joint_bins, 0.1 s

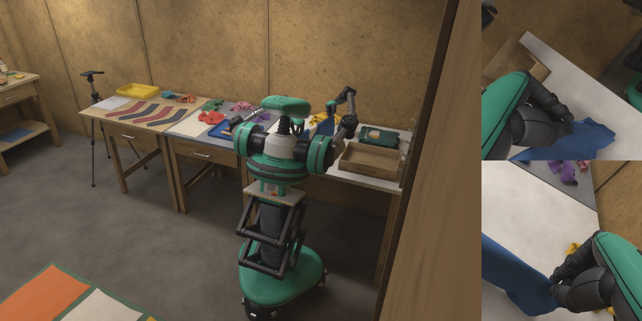R joints 111 13 -74 32 109 -80 -52, 709 -77 159, 0 3 -100, 32 95 3, 0, tips 15 38 125, 22 49 125, 3 48 125, -13 47 121, -28 49 109. L joints 88 41 -51 118 112 -88 -30, 380 35 161, -1 -1 -100, 32 95 -1, 0, tips 14 -41 125, 21 -53 126, 4 -51 126, -13 -47 121, -28 -49 110. Torso joints 138. Base. Camera -1394 -602 1164, 73 42 -53, 47 -88 -5

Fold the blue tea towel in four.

124 133 129 134 127 130 127 0 128 128 128 128 128 128 128 128 128 128 128 128 128 128 128 125 125 125 128 124 132 128 0 128 128 128 128 128 128 128 128 128 128 128 128 128 128 128 128 128 128 128
